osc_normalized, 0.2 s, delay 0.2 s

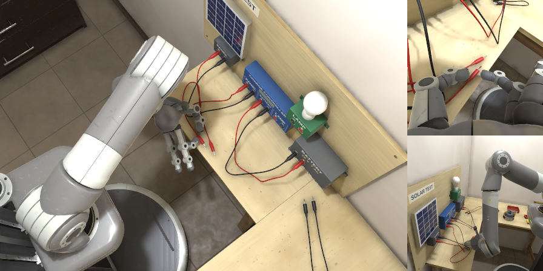R 480 100 36, 44 -65 -62, -75 -65 15, 22, tips 0 -24 158, 30 124 157, 0 21 160, -30 125 157. Base. Camera 272 -275 1388, 15 26 -95, 85 -52 0

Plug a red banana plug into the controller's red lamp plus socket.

[0.003, -0.001, -0.018, -0.006, 0.004, -0.033, 0.71, 0.000, 0.000, 0.000, 0.000, 0.000, 0.000, 0.000, 0.000, 0.000, 0.000, 0.000, 0.000, 0.000, 0.000, 0.000]
